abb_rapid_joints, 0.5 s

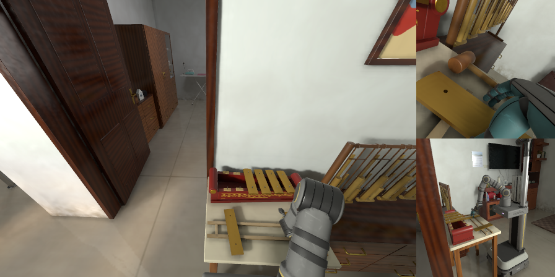R joints 28 47 -4 122 51 -31 13, 382 -274 28, 26 -4 -96, -2 -100 3, 65, tips 12 1 104, 18 79 105, 3 78 105. Torso joints 545. Base. Camera 29 162 818, 84 4 -55, 4 -100 0
MoveAbsJ [27.7,46.9,-3.8,121.7,51.5,-31.4,12.7], vmax, fine, tool0;
g_MoveTo 65.0;
Set_thumb [12.3,0.8,104.3];
Set_index [17.6,78.6,105.4];
Set_middle [3.3,78.1,105.0];
Set_torso [545.1];
Set_base [0.0,0.0,0.0];

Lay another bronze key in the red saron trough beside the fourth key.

MoveAbsJ [27.7,48.4,-3.6,120.9,51.0,-32.0,13.4], vmax, fine, tool0;
g_MoveTo 57.9;
Set_thumb [12.3,6.8,104.3];
Set_index [17.6,74.6,105.4];
Set_middle [3.3,73.1,105.0];
Set_base [0.2,-0.1,0.0];
